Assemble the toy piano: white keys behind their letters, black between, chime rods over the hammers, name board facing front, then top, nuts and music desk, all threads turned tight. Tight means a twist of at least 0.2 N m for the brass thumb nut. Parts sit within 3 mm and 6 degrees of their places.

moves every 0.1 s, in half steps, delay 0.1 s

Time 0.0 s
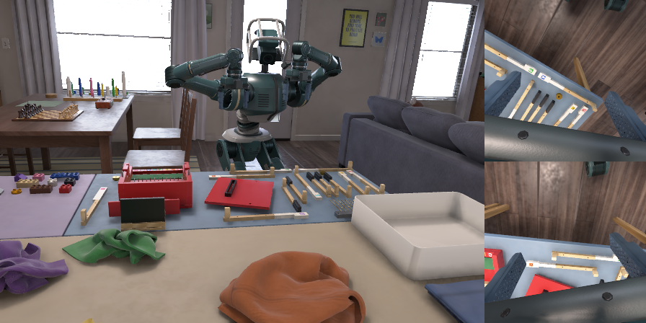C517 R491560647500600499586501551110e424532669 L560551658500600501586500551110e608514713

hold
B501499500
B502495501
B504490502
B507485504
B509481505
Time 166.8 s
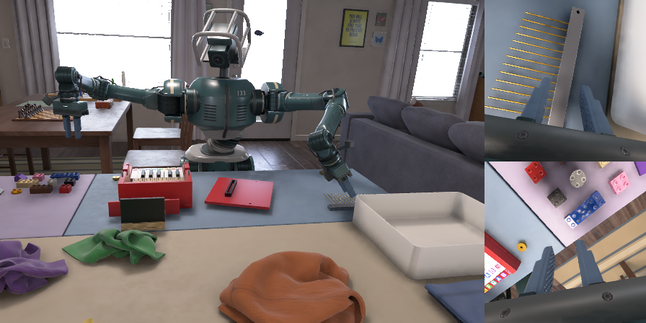C517 R349581572500600500403500525028e349546645 L598609534556582511518500402038e591541598

L562500513e521496522
L534500506
hold
L500500500
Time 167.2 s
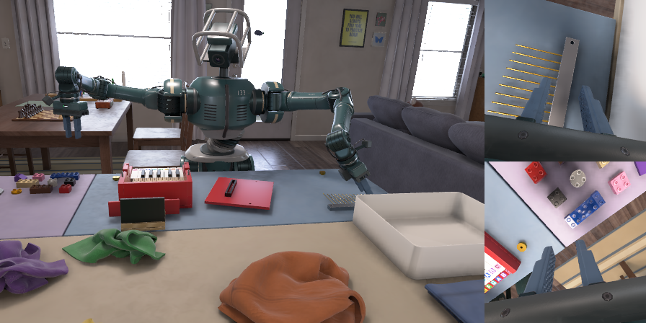C517 R349581572500600500403500525028e349546645 L609609536556582511518500402038e594541601

hold
L498504500
L489522496
L480542494
L485548495
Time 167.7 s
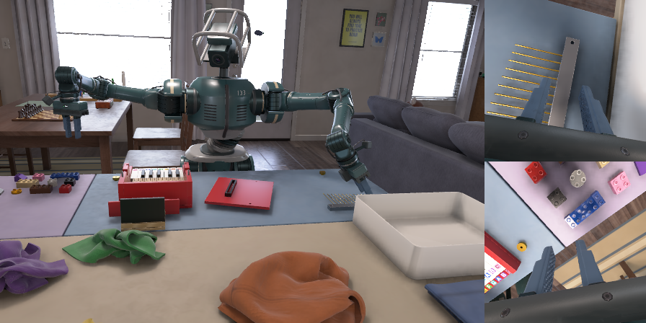C517 R349581572500600500403500525028e349546645 L607612536556582511518500402038e593543599

L494542499
L498524500
hold
hold
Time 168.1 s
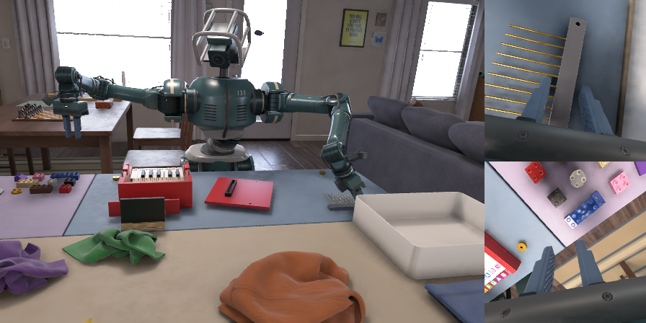C517 R349581572500600500403500525028e349546645 L606619536556582511518500402038e592546598

L500500500500500500462
hold
hold
hold
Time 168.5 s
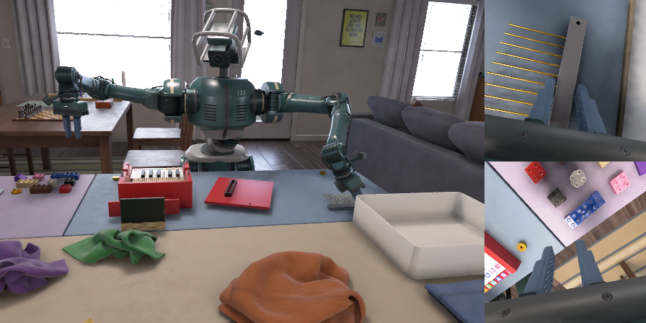C517 R349581572500600500403500525028e349546645 L606619536556582511518500402024e592546598

hold
hold
L492468500500504500500
L482440499500510500500
L459428498498522498500
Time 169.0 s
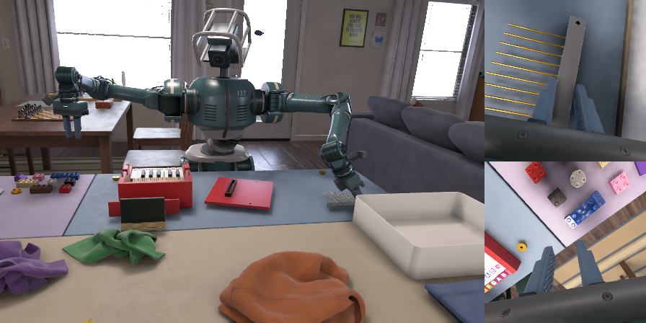C517 R350581572500600500403500525028e349546645 L604614536556582509515500401024e593543599

L435442498500534498500
L422460497500540500500
L420474497500540500500e496474503
L420482499500540500500e494478499
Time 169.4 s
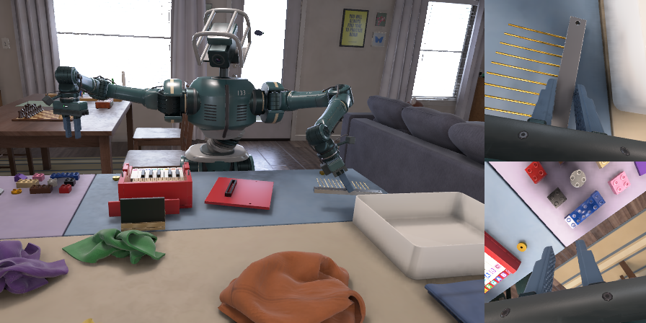C517 R349581572500600500403500525028e349546645 L590606535557582493489500401024e594537602

L420482497500542500500e491478498
L420482499500542500500
L418482499500540500500
L418482499500540500500
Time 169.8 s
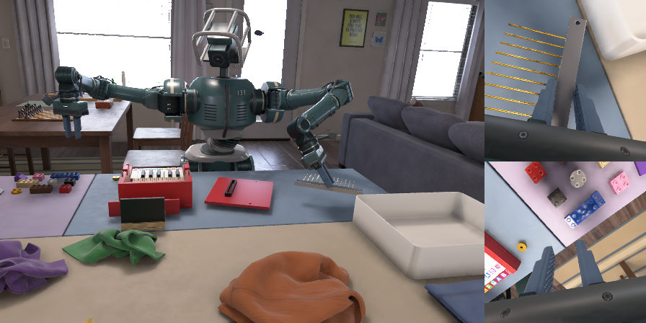C517 R349581572500600500403500525028e349546645 L573603535552582476459499409024e592533601

L418482498500540498500
L418482499500542498500
L418482499502542500500e482482489
L416482500502542500500e482480489
